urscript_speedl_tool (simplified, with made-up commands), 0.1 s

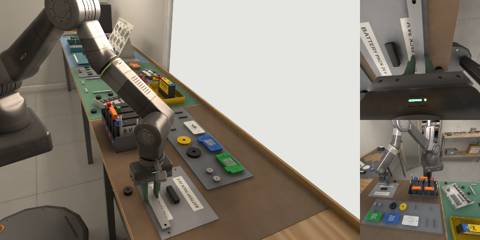R -45 565 559, 0 100 0, -90 0 -44, 23. Base. Camera 1433, 4 48 88, 100 -8 0

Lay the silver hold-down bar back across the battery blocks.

speedl(in_tool([-0.001, 0.001, -0.099, 0.00, 0.00, 0.00]), a=5)
rq_move(254)
set_base([0.000, 0.000, 0.00])
